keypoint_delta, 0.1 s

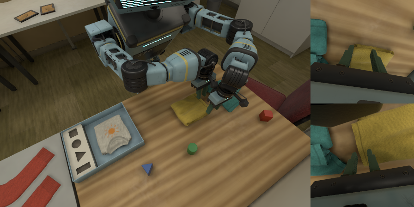R 198 649 481, 5 98 -16, -86 -4 -50, 26. L 232 633 385, -14 99 -4, -85 -14 -51, 44. Base. Camera 1456, -5 83 56, 100 6 0

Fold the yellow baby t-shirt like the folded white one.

R496493510500501496492498491 L495502509501500498501499498 B500500500
